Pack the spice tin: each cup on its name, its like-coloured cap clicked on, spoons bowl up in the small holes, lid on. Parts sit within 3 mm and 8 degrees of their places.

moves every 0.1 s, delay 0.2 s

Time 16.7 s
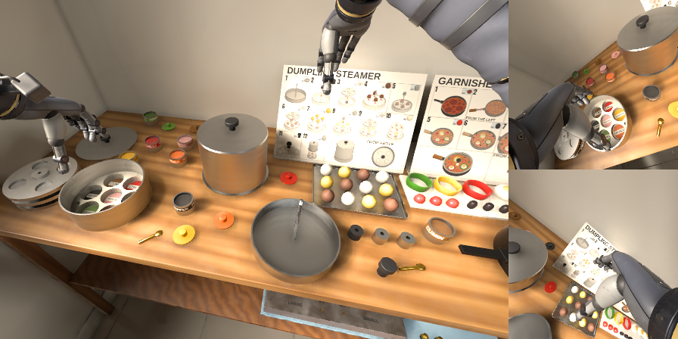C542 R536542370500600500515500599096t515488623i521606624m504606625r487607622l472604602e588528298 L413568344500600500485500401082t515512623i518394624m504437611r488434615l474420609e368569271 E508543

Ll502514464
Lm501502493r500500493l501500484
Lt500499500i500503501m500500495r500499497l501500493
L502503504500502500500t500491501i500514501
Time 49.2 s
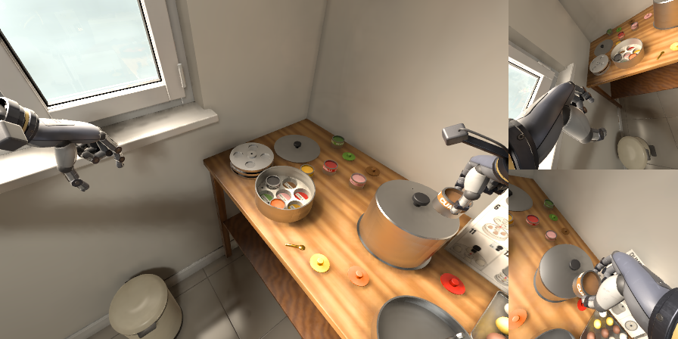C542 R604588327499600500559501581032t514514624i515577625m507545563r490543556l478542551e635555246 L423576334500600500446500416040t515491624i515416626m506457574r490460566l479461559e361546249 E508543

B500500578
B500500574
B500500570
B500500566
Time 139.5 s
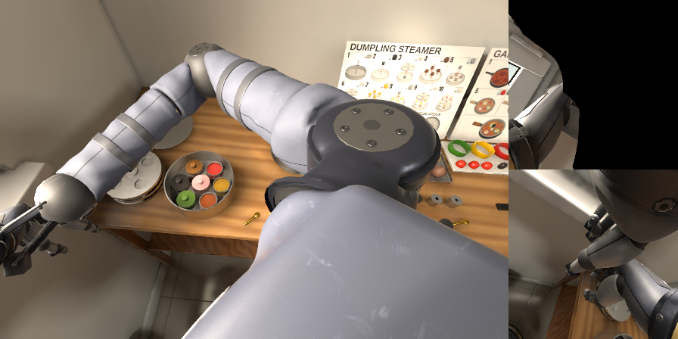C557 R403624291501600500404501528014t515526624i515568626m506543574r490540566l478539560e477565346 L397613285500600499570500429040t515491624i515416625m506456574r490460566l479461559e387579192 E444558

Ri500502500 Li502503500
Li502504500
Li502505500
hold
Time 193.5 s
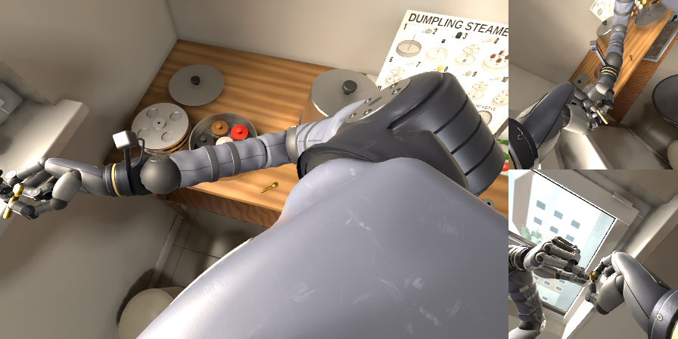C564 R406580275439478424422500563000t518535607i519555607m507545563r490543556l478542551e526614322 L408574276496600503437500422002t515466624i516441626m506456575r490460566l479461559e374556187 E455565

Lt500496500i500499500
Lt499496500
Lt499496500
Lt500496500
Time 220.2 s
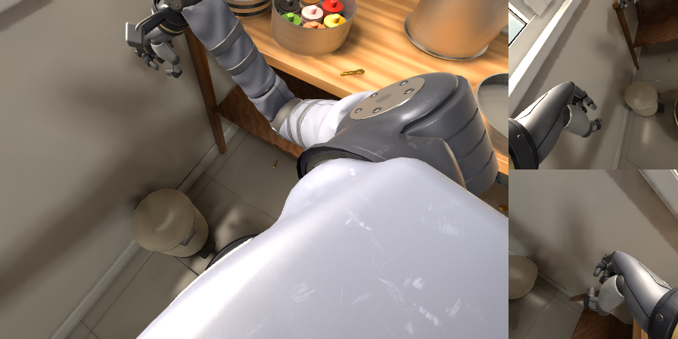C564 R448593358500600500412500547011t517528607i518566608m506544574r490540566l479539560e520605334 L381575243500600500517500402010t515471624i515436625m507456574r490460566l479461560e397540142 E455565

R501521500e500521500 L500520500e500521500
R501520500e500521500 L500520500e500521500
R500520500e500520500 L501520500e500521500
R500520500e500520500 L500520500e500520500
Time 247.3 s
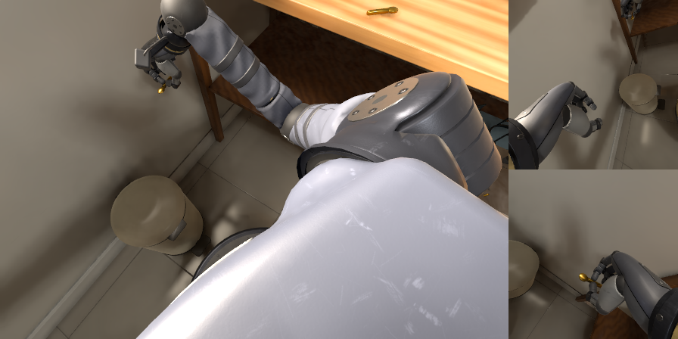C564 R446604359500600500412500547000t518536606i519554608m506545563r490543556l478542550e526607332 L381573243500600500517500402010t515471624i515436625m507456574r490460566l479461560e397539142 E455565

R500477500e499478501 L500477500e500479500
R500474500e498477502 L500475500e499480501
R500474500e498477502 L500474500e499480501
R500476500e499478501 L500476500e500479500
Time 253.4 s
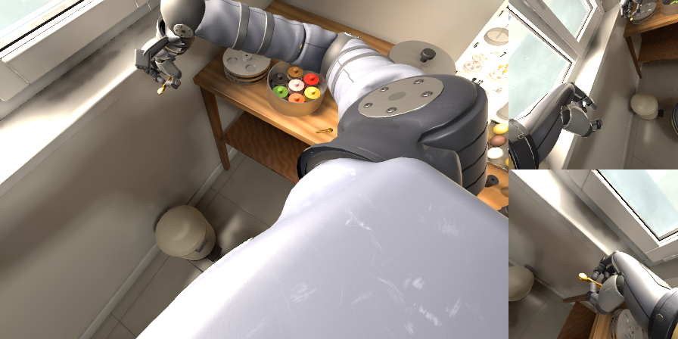C564 R446604359500600500412500547000t518536606i519554608m506545563r490543556l478542550e544581353 L381573243500600500517500402010t515471624i515436625m507456574r490460566l479461560e397540142 E455565

L518493533500504500500
L523495543500505500500
L526497548500505500500e465524558
L527498548500504500500e471517563
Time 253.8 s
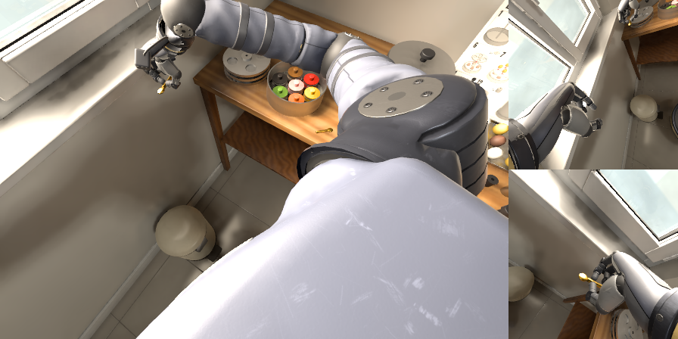C564 R446604359500600500412500547000t518536606i519554608m506545563r490543556l478542550e544581353 L386571251500600500514500401010t515471624i515436625m507456574r490460566l479461560e389545151 E455565

L527499548500505500500e477513565
L528499548500505500500
L527500548501505500500
L527500548501505500500
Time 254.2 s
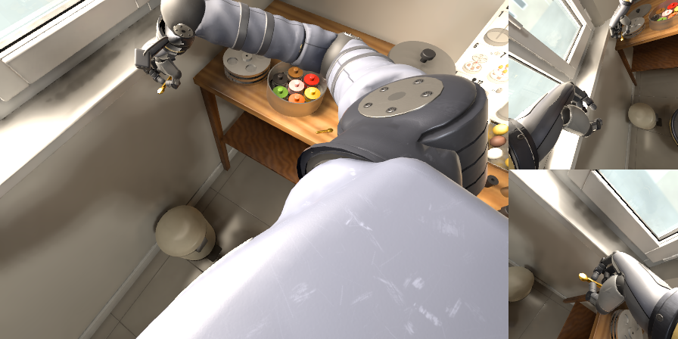C564 R446604359500600500412500547000t518536606i519554608m506545563r490543556l478542550e544581353 L399571274500600499506499400010t515471624i515436625m507456574r490460566l479461560e375555184 E455565

L527500548500505500500
L527499548500505500500
L528500547501505500500
L528501547501505500500
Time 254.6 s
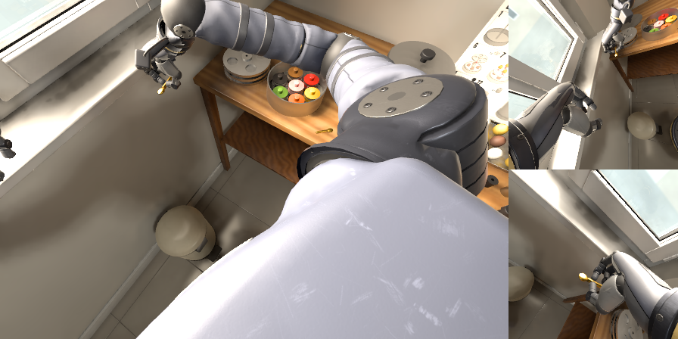C564 R446604359500600500412500547000t518536606i519554608m506545563r490543556l478542550e544581353 L410571294501600499499499400010t515471624i515436625m507456574r490460566l479461560e374557210 E455565

L526502546501505501500
L524504544501505501500e514496543
L519506534501504500500
L513507522
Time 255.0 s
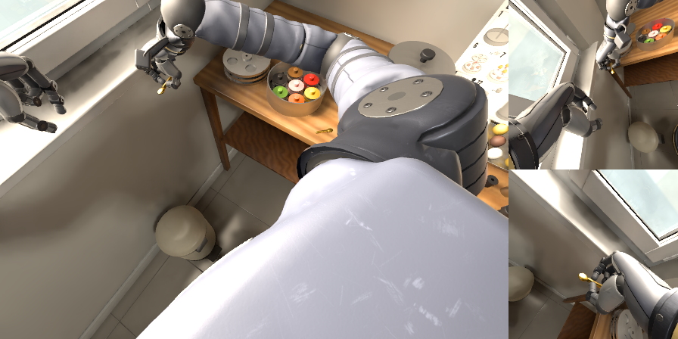C564 R446604359500600500412500547000t518536606i519554608m506545563r490543556l478542550e544581353 L422572315500600499491499400010t515471624i515436625m507456574r490460566l479461560e380556232 E455565

L506505510
hold
hold
L499499499500501500500
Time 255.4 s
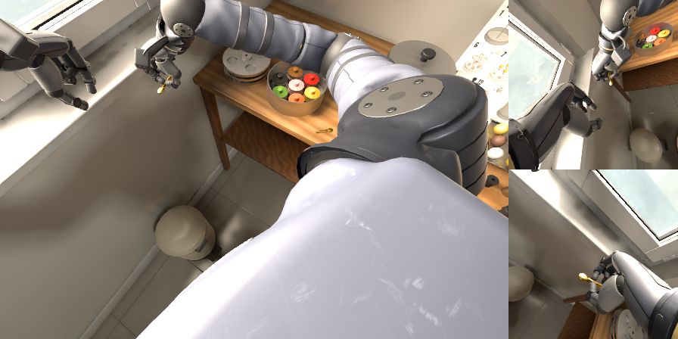C564 R446604359500600500412500547000t518536606i519554608m506545563r490543556l478542550e544581353 L427574323500600500488500401010t515471624i515436625m507456574r490460566l479461560e382556237 E455565

hold
L500500500500500500500
hold
B500500496
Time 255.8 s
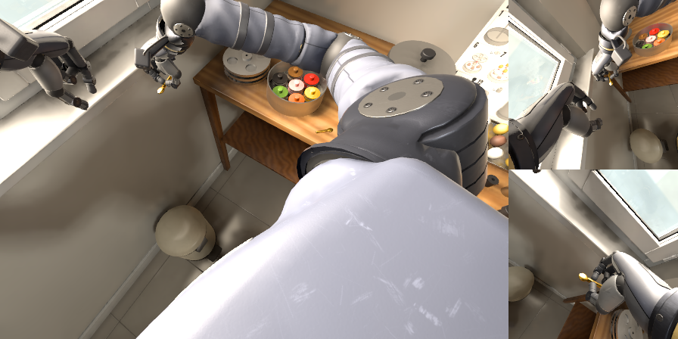C564 R446604359500600500412500547000t518536606i519554608m506545563r490543556l478542550e544581353 L427573323500600500488500401010t515471624i515436625m507456574r490460566l479461560e382556237 E455565

B500500489
B500500479
R502500501 L502500501 B500500470
B500500461
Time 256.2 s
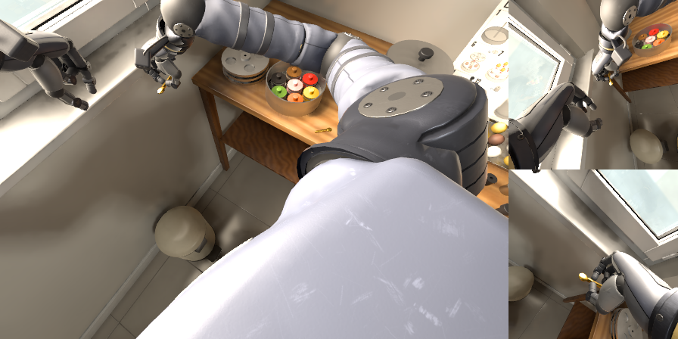C564 R446604359500600500412500547000t518536606i519554608m506545563r490543556l478542550e546581353 L427574323500600500488500401010t515471624i515436625m507456574r490460566l479461560e383556239 E455565

B500500454
L501499500 B500500448
L501499500 B500500442
R501499500 B500500435
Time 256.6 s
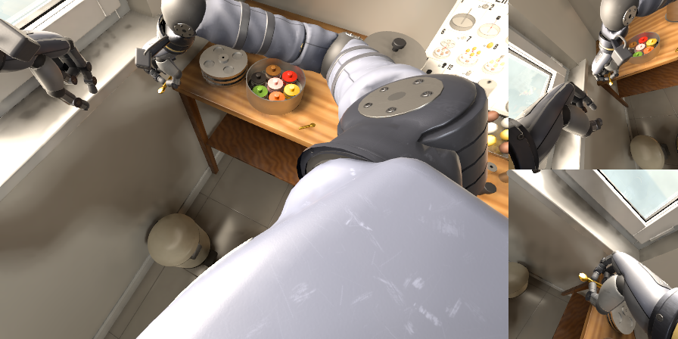C564 R446604359500600500412500547000t518536606i519554608m506545563r490543556l478542550e547581352 L427574323500600500488500401010t515471624i515436625m507456574r490460566l479461560e383556240 E455565

B500500430
B500500426
R501500500 B500500422
L501500500 B500500419
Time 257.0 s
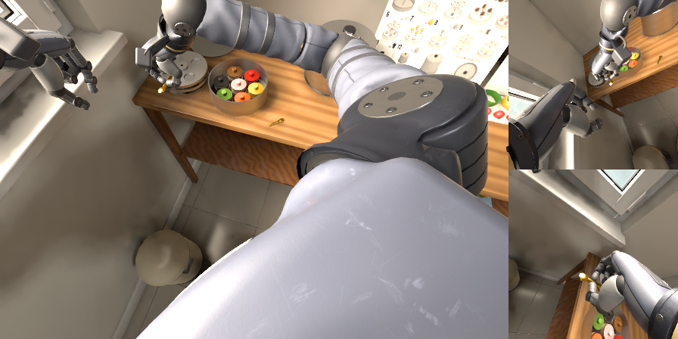C564 R447604359500600500412500547000t518536606i519554608m506545563r490543556l478542550e548581352 L427573323500600500488500401010t515471624i515436625m507456574r490460566l479461560e383556241 E455565

B500500418
B500500417
B500500417
B500500418
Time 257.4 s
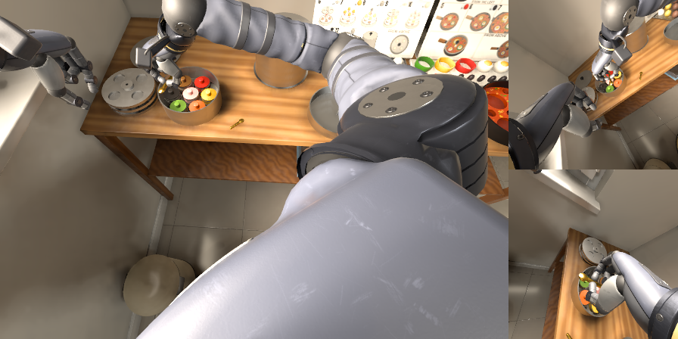C564 R447604359500600500412500547000t518536606i519554608m506545563r490543556l478542550e549581352 L427574323500600500488500401010t515471624i515436625m507456574r490460566l479461560e383556242 E455565

B500500420
B500500422
B500500426
B500500431
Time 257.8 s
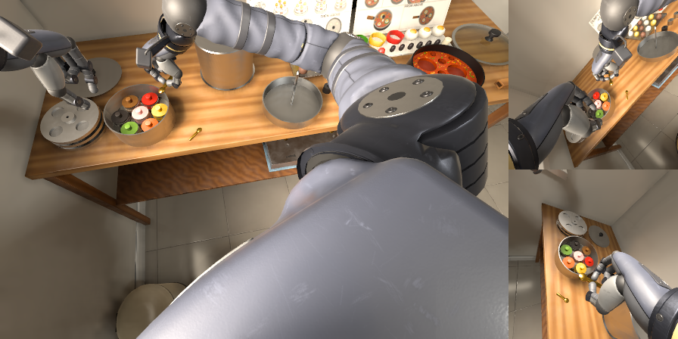C564 R447604359500600500412500547000t518536606i519554608m506545563r490543556l478542550e548581352 L427574323500600500488500401010t515471624i515436625m507456574r490460566l479461560e383556241 E455565

B500500437
B500500443
L499499499 B500500449
B500500456
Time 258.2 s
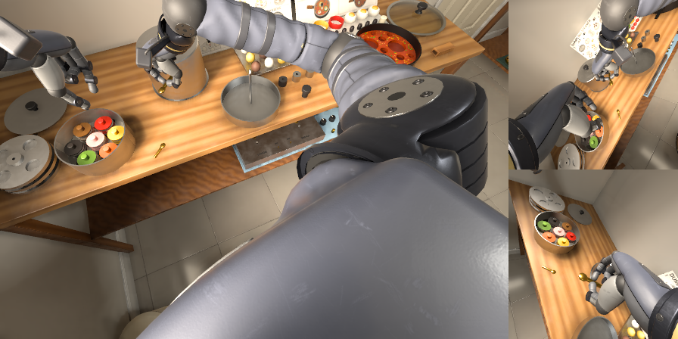C564 R447604359500600500412500547000t518536606i519554608m506545563r490543556l478542550e547581352 L427574323500600500488500401010t515471624i515436625m507456574r490460566l479461560e383556240 E455565

R499500499 L499500499 B500500464
B500500472
L499500498 B500500481
R499499499 B500500490
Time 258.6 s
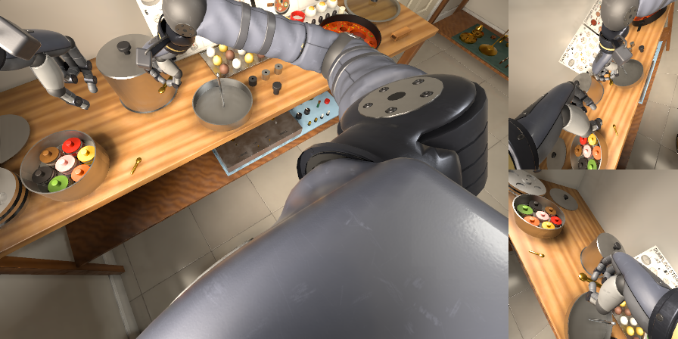C564 R446604359500600500412500547000t518536606i519554608m506545563r490543556l478542550e544581353 L427573323500600500488500401010t515471624i515436625m507456574r490460566l479461560e382556238 E455565

R498499499 B502500497
L499500499 B511500500
B523500501
B536500500
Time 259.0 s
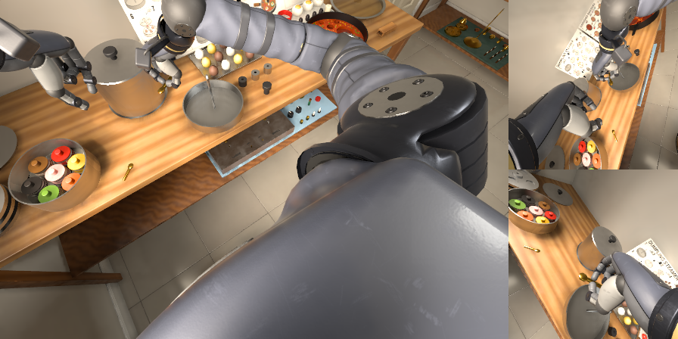C564 R446603359500600500412500547000t518536606i519554608m506545563r490543556l478542550e543581354 L427573323500600500488500401010t515471624i515436625m507456574r490460566l479461560e381556238 E455565

B546500500
B555500500
B560500500
B562500500
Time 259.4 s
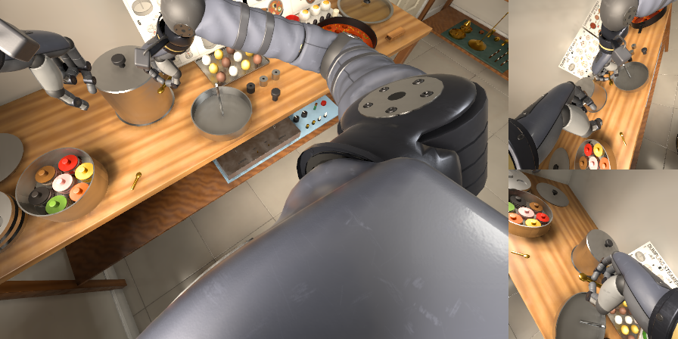C564 R446604359500600500412500547000t518536606i519554608m506545563r490543556l478542550e542581355 L427573323500600500488500401010t515471624i515436625m507456574r490460566l479461560e380556240 E455565

B560500500
B556500500
B550500500
B541500500
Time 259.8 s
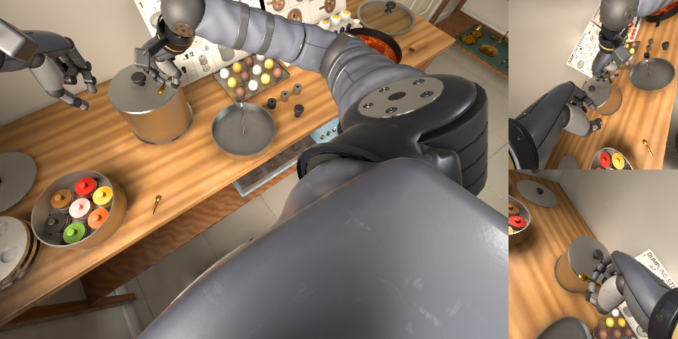C564 R446604359500600500412500547000t518536606i519554608m506545563r490543556l478542550e542581355 L427574323500600500488500401010t515471624i515436625m507456574r490460566l479461560e381556239 E455565

B529500500
B516500500
B505500502
B500500509
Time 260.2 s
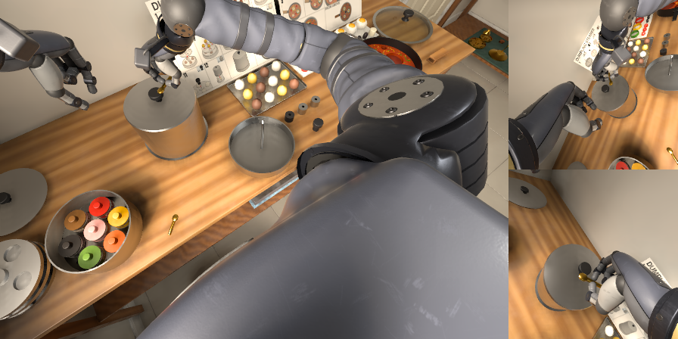C564 R446604359500600500412500547000t518536606i519554608m506545563r490543556l478542550e545581352 L427574323500600500488500401010t515471624i515436625m507456574r490460566l479461560e383556237 E455565

B499500519
R499500499 L498500499 B500500531
B500500541
B500500550
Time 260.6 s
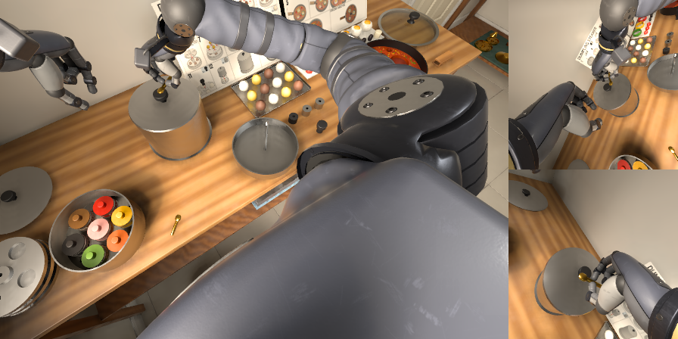C564 R446603359500600500412500547000t518536606i519554608m506545563r490543556l478542550e541581354 L427573323500600500488500401010t515471624i515436625m507456574r490460566l479461560e381556236 E455565

R499499498 B500500558
R500498497 L501499497 B500500565
R500499498500499500500 B500500571
B500500575
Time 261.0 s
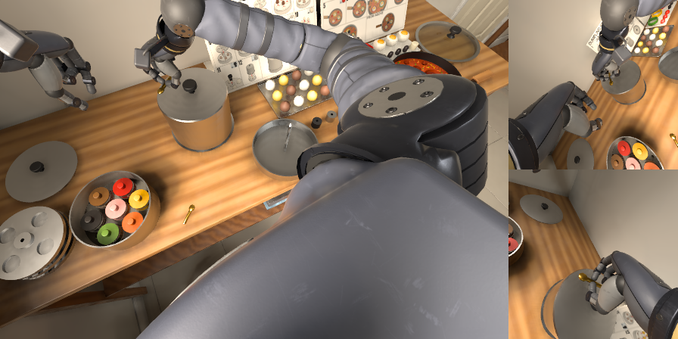C564 R446604359500600500412500547000t518536606i519554608m506545563r490543556l478542550e544581352 L426574323500600500488500401010t515471624i515436625m507456574r490460566l479461560e383556237 E455565

L499500500 B500500578
R499500500 B500500580
B500500580
B500500578
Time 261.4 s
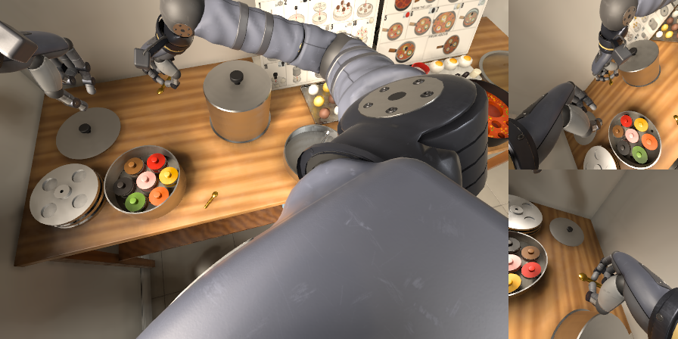C564 R446604359500600500411500547000t518536606i519554608m506545563r490543556l478542550e540581354 L426574323500600500488500401010t515471624i515436625m507456574r490460566l479461560e382556233 E455565

B500500575
B500500572
B500500566
B500500558
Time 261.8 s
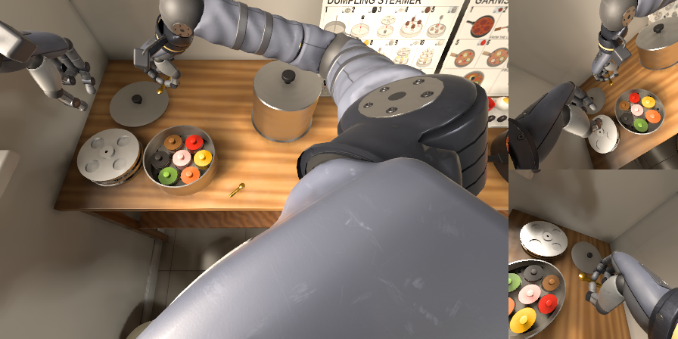C564 R446604359500600500411500547000t518536606i519554608m506545563r490543556l478542550e540581354 L426573323500600500488500401010t515471624i515436625m507456574r490460566l479461560e382556234 E455565

B500500550
R502499500 B500500541
L502500501 B500500531
R502500501 B500500521
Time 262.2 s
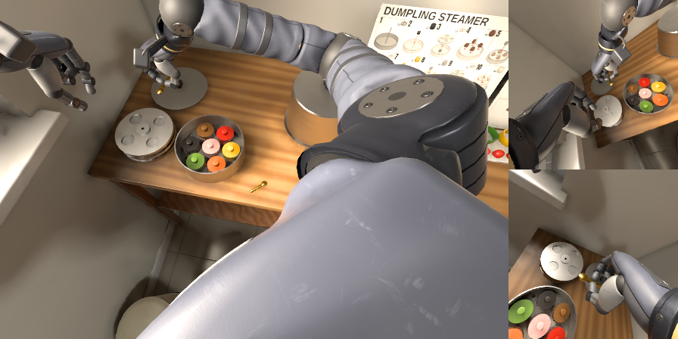C564 R446604359500600500411500547000t518536606i519554608m506545563r490543556l478542550e542581354 L426573323500600500488500401010t515471624i515436625m507456574r490460566l479461560e382556235 E455565

B500500510
R502500501 L501500501
hold
hold
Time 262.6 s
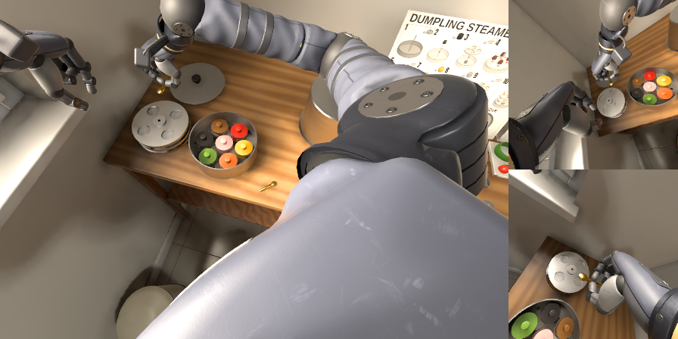C564 R446604359500600500411500547000t518536606i519554608m506545563r490543556l478542550e544581353 L427574323500600500488500401010t515471624i515436625m507456574r490460566l479461560e383556237 E455565

hold
R499500499500501500500
hold
R500500500
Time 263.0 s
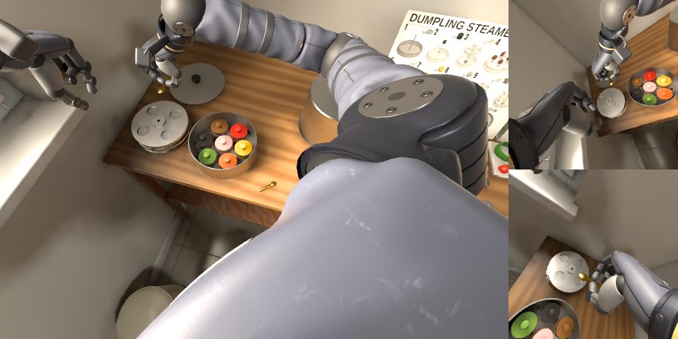C564 R446604359500600500412500547000t518536606i519554608m506545563r490543556l478542550e544581353 L427574323500600500488500401010t515471624i515436625m507456574r490460566l479461560e382556237 E455565

hold
hold
R500496500497499502500
R500490501493499504500
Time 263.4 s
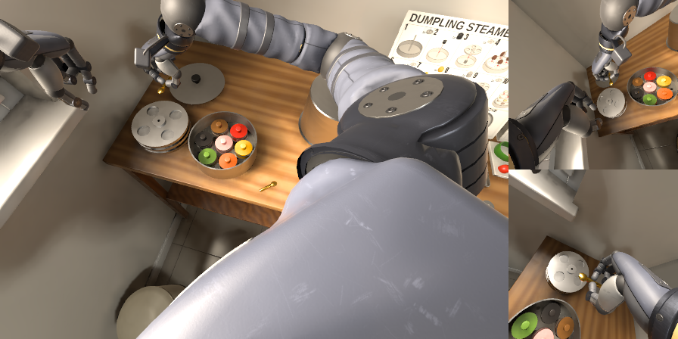C564 R446604359500600500412500547000t518536606i519554608m506545563r490543556l478542550e544581353 L427574323500600500488500401010t515471624i515436625m507456574r490460566l479461560e382556237 E455565

R501485502489499505500
R502481502486498507500
R501479502484497508500
R500479501483497508500
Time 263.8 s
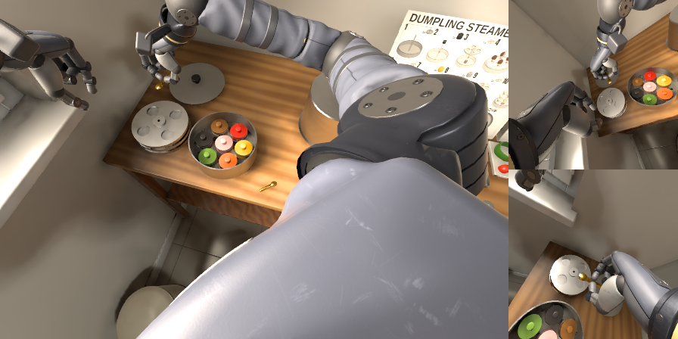C564 R446599359494599488411500546000t518536606i519554608m506545563r490543556l478542550e547579353 L427574323500600500488500401010t515471624i515436625m507456574r490460566l479461560e382556237 E455565

R497480500483498508500
R495481498483498508500
R492483496483497508500
R489486493483497507500
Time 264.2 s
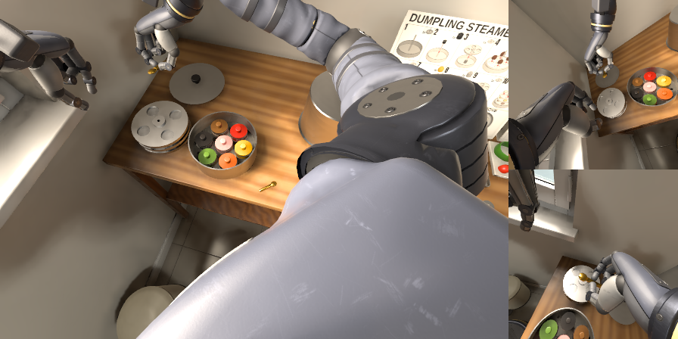C564 R445590358483592463409500542000t518536606i519554608m506545563r490543556l478542550e547579353 L427574323500600500488500401010t515471624i515436625m507456574r490460566l479461560e382556237 E455565

R486493491483498507500
R485499490483498507500
R485507489483497507500
R486512491483498507500
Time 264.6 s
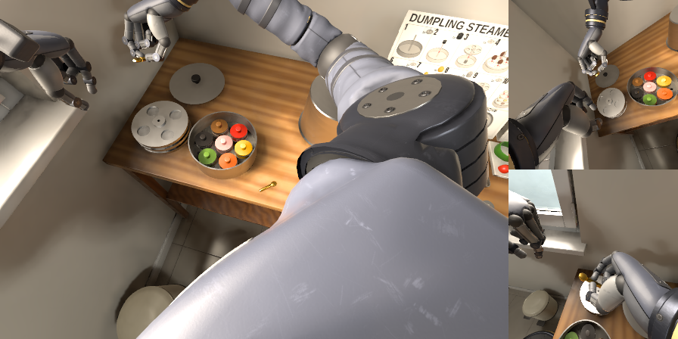C564 R440585354475577441408500539000t518536606i519554608m506545563r490543556l478542550e542584352 L427574323500600500488500401010t515471624i515436625m507456574r490460566l479461560e382556237 E455565

R489518493483498507500
R493521495483498507500
R496523498483498506500
R497524499483497506500 L501501501
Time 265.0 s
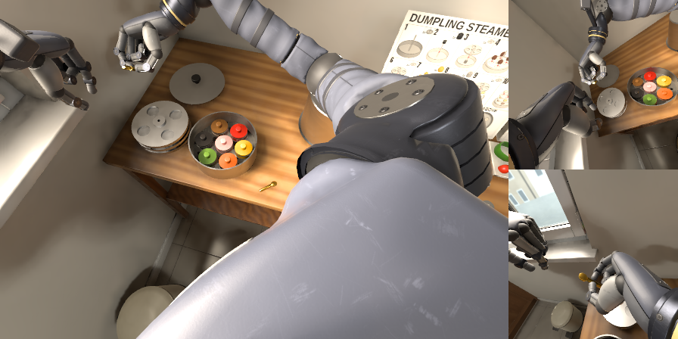C564 R434589350471559425407500536000t518536606i519554608m506545563r490543556l478542550e539590348 L427574323500600500488500401010t515471624i515436625m507456574r490460566l479461560e382556237 E455565

R498525500483497506500 L502505507500501500500
R499525500483497506500 L503511515500502500500
R500525501483498505500 L506518526500504500500
R500525500482498505500 L509524534500505500500
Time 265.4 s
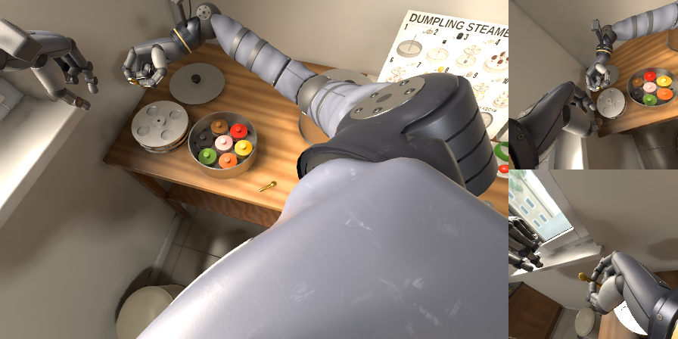C564 R433598349470535411405500532000t518536606i519554608m506545563r490543556l478542550e535599342 L427574324500600500487500401010t515471624i515436625m507456574r490460566l479461560e383557238 E455565

R500524501483497505500 L510527538500505500500
R500523500484497504500 L510528539500505500500
R499518500488498503500t499504498 L509527537501505500500
R499512499491499502500 L508524531501505500500
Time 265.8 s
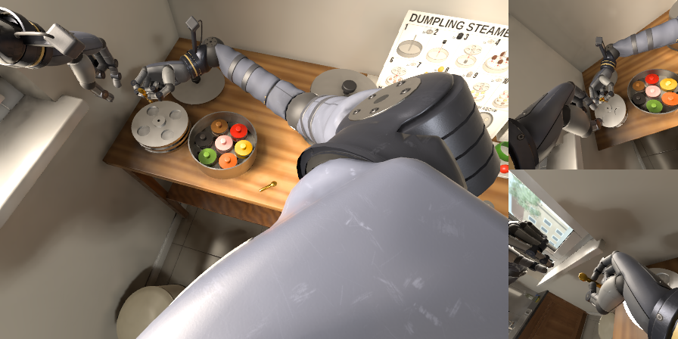C564 R433609349472506404404500528000t518536606i519554608m506545563r490543556l478542550e526605335 L431585340500600499480499402010t515471624i515436625m507456574r490460566l479461560e391561250 E455565

R500505499 L505521520
R501502499499500501500 L502516509501501500500
L500508502
L500502500
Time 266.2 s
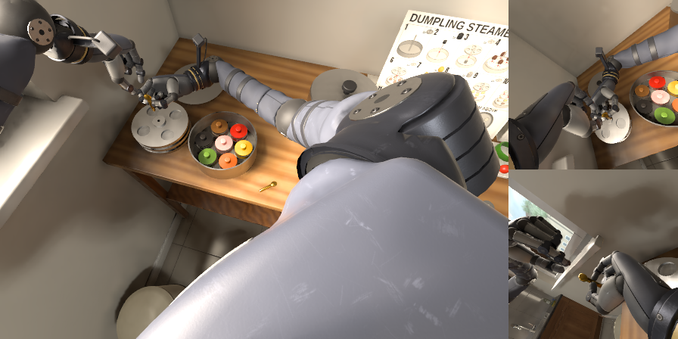C564 R433613349473494404404500527000t517536606i519554608m506545563r490543556l478542550e523606333 L434596351500600499474499403010t515471624i515436625m507456574r490460566l479461560e398565256 E455565

hold
hold
L503504499501500502500
L505509499501500505500
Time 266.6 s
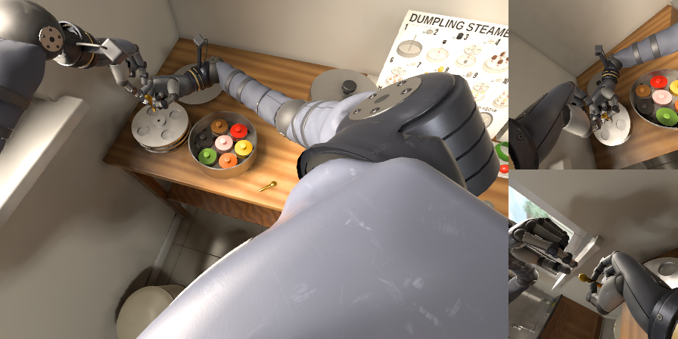C564 R433613349473494404404500527000t517536606i519554608m506545563r490543556l478542550e523606333 L434597352500600500474500403010t515471624i515436625m507456574r490460566l479461560e398565256 E455565

L505513499501500506500
L504514499502500506500
L502514499502500505500
L500512500t500497500i500503500
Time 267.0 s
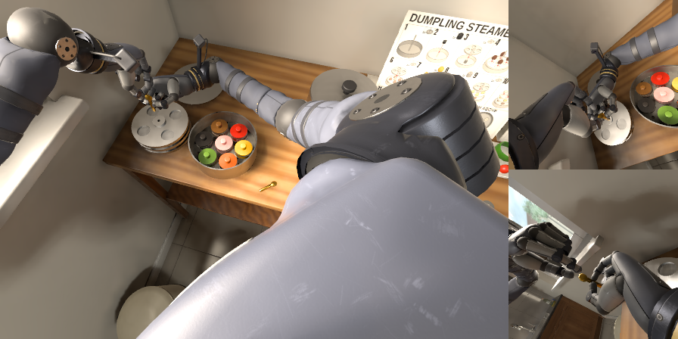C564 R433613349473494404404500527000t517536606i519554608m506545563r490543556l478542550e523606333 L435601351494600501474500403010t515471624i515436625m507456574r490460566l479461560e399567256 E455565

L499508500t500496500i500504500
L499504500t500496500
Lt500496500i501504500
Lt500496500i501504500
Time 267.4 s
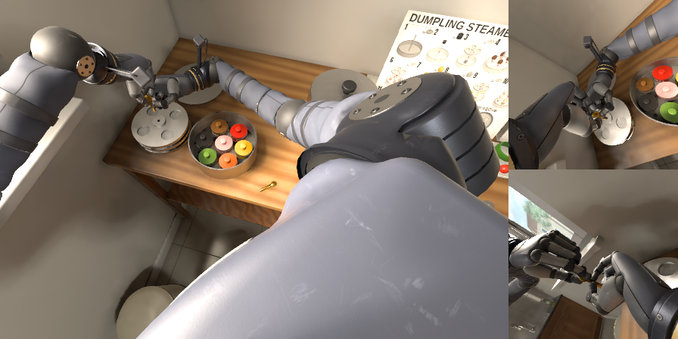C564 R433613349473494404404500527000t517536606i519554608m506545563r490543556l478542550e523606333 L435605351490599503474500403006t515468624i515438625m507456574r490460566l479461560e399569255 E455565

Li501504500
Lt500496500i500505500
Lt500496500i500505500
Lt500498499i500502499
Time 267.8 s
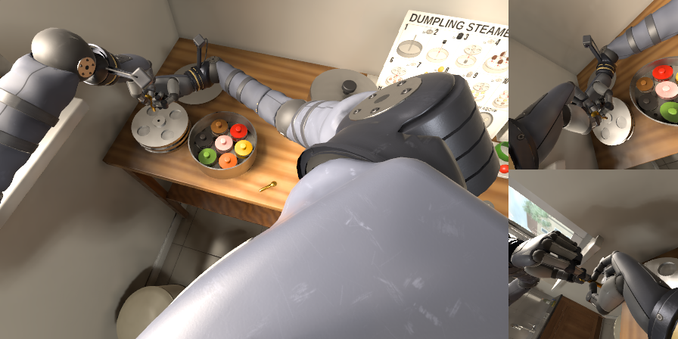C564 R433613349473494404404500527000t517536606i519554608m506545563r490543556l478542550e523606333 L435605351490599503474500403001t515465624i516442626m507456574r490460566l479461560e399569255 E455565

Lt500494498i501506497m500500499r500500498l500500498
Lt501490496i502510495m500500497r500500497
Li502510496l501500497
Lt501490497m500500497r500500497l501500497
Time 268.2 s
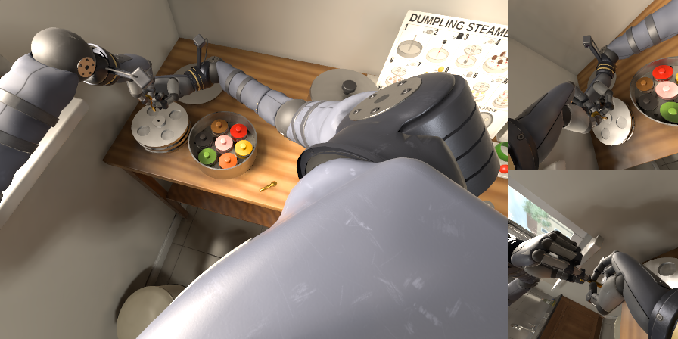C564 R433613349473494404404500527000t517536606i519554608m506545563r490543556l478542550e523606333 L435605351490599503474500403000t515464624i516444625m507456573r490460565l479461559e399569255 E455565

R500500500 Lm500500497r500500497
Rt501503499i501496497 Li501509497m500500497r500500497l500500498
Rt500501500i500499499 Lm500500497r500500497l500500498
Rt500499500i500501500
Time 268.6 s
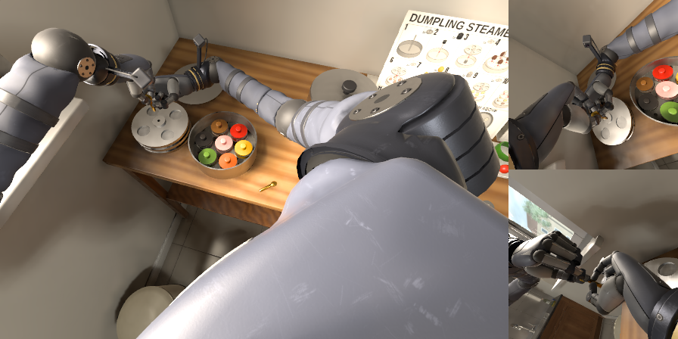C564 R433613349473494404404500527000t517536606i519554608m506545563r490543556l478542550e523606333 L435606351490599503474500403000t515463624i517445625m507456569r490460562l479460556e399569255 E455565

Rt500498500i500502500 Lm500500497r500499497l500499498
Rt500496500i500503500
Rt500497501 Lm500500497l500499498
Rt500498500i499504500m500499502r500499501l500499501
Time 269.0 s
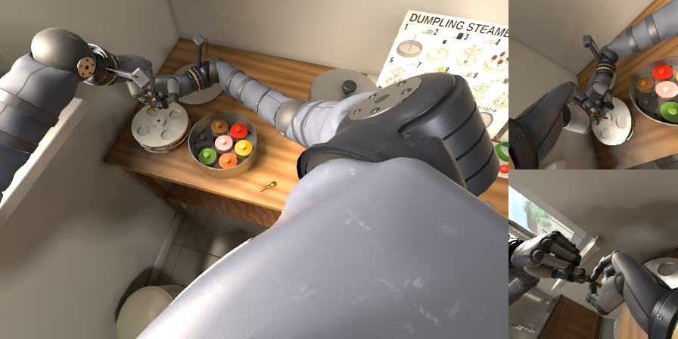C564 R433613349473494404404500527000t517535606i519555608m506545563r490543556l478542550e523606333 L435605351490599503474500403000t515463624i516444625m507456567r490460559l479460554e399569255 E455565

Rt500501500m500499505r500499502l501497503 Lm500499498r499499499l500499498
Rt500498500i499505500m500498507r500498506l500499504
R501500503i499504500m500499507r500499504l501498506
R502500507m500500506r500499507 L500498500m500500499r500499499
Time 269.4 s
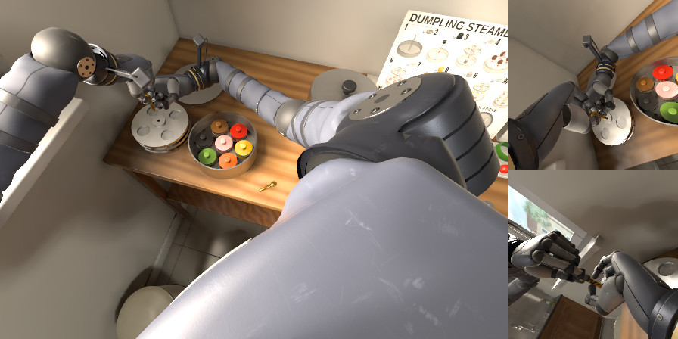C564 R433613349473494404404500527004t517533606i518560608m506544566r490542557l478540552e523606333 L435605351490599503474500403000t515463624i516444625m507455564r490459557l478459551e399569255 E455565

R503500513r500499505l501499504 L501494500
R505501518r500499504 L501490499e498491502
R505501519m500500501l500500502 L501488499
R504501515m500500501r500500501 L501489499
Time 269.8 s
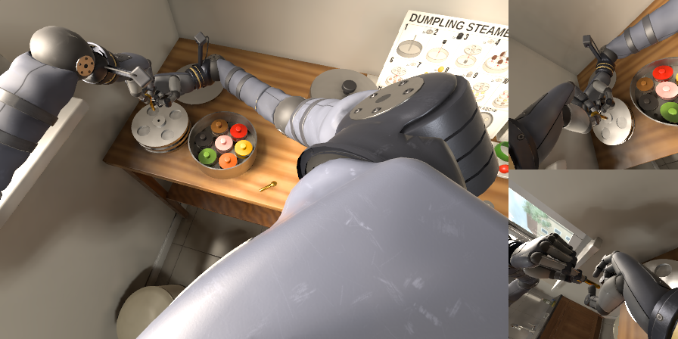C564 R434613353473494404404500527008t517530607i518564608m506544573r490540565l479539558e521603336 L435604351490600503474500403000t515463624i516444625m507455563r490458556l478458551e399567256 E455565

R502500508 L501492500
R501500503
hold
hold
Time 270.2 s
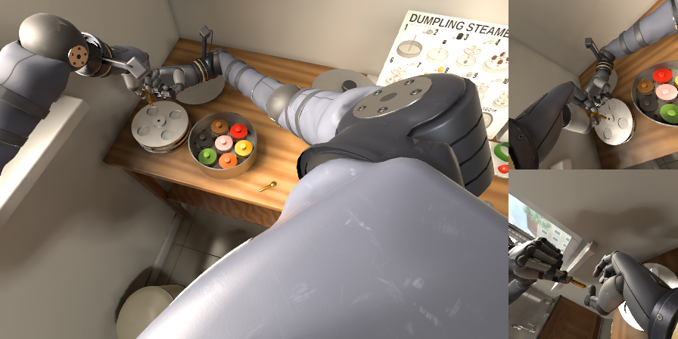C564 R435613359473494404404500527008t517530607i518564608m507543574r490540566l478539559e518599338 L436600351490599503474500403000t515463624i516444625m507455563r490458556l478458551e398565256 E455565

R505495504 L506496496500498500500
R510489510 L514492492499495499500
R518481517 L525492487499491498500
R523476522 L533498483500489498500
